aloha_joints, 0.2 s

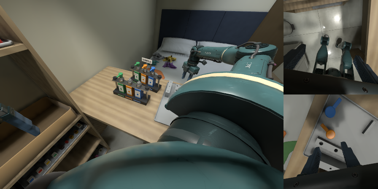R joints 55 96 -75 63 -76 74 81, 269 -718 116, 1 1 -100, -90 44 -1, 46. L joints 155 26 -132 120 -39 67 -119, 334 112 331, 0 0 -100, 0 -100 0, 110. Torso joints 415. Base. Head -45 45. Camera 87 -58 546, 50 -50 -71, -71 -71 0
[2.699, 0.456, -2.297, 2.090, -0.688, 1.166, -2.085, 1.00, 0.952, 1.682, -1.308, 1.096, -1.329, 1.286, 1.412, 0.42, 0.415, 0.000, 0.000, 0.000, -0.786, 0.784]

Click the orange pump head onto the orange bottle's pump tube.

[2.699, 0.456, -2.297, 2.091, -0.689, 1.166, -2.084, 1.00, 0.906, 1.644, -1.370, 1.033, -1.263, 1.199, 1.394, 0.42, 0.415, 0.000, 0.000, 0.000, -0.784, 0.784]
